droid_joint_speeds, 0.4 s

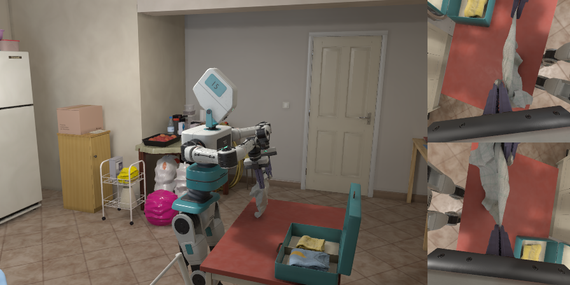R joints 95 31 -86 121 86 -83 -4, 389 -35 230, 19 18 -97, 98 7 21, 2. L joints 97 57 -86 137 86 -85 16, 372 170 230, 26 -11 -96, -88 -44 -19, 3. Torso joints 388. Base. Camera 975 -1963 895, -41 89 -21, 91 42 0

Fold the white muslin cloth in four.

[-0.17, -0.07, -0.11, -0.39, -0.10, 0.12, -0.32, 1.00, -0.19, -0.10, -0.14, -0.39, -0.16, 0.15, -0.28, 1.00, -0.001, 0.000, 0.000, 0.000]
